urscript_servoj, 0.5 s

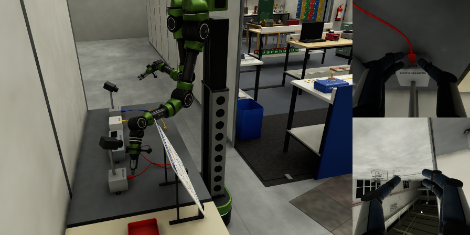R joints 63 -18 119 -8 -37 -106, 345 -593 232, 76 -31 -57, 38 93 -1, 45, tips 0 -32 146, 12 31 147, -12 30 147. L joints 36 14 77 -23 -60 -126, 509 553 90, 16 -7 -98, 16 99 -5, 27, tips 0 22 145, 12 -22 146, -12 -22 146. Torso joints 816. Base. Camera 511 1711 899, -18 -89 -42, -98 21 -3
servoj([1.0971, -0.3075, 2.0743, -0.1333, -0.6488, -1.8492]) # right
rq_move(164) # right
set_thumb([0.000, -0.032, 0.146]) # right
set_index([0.012, 0.031, 0.147]) # right
set_middle([-0.012, 0.030, 0.147]) # right
servoj([0.6317, 0.2481, 1.3459, -0.3956, -1.0419, -2.1956]) # left
rq_move(200) # left
set_thumb([0.000, 0.022, 0.145]) # left
set_index([0.012, -0.022, 0.146]) # left
set_middle([-0.012, -0.022, 0.146]) # left
set_torso([0.816])
set_base([0.000, 0.000, 0.0000])

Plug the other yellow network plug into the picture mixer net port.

servoj([1.0675, -0.2619, 2.0844, -0.1989, -0.7016, -1.8137]) # right
set_thumb([0.000, -0.031, 0.146]) # right
set_index([0.012, 0.030, 0.147]) # right
set_middle([-0.012, 0.031, 0.147]) # right
servoj([0.6404, 0.2813, 1.4632, -0.4642, -1.1629, -2.1962]) # left
rq_move(165) # left
set_thumb([0.000, 0.032, 0.145]) # left
set_index([0.012, -0.030, 0.146]) # left
set_middle([-0.012, -0.030, 0.146]) # left
set_base([0.000, 0.000, -0.0002])
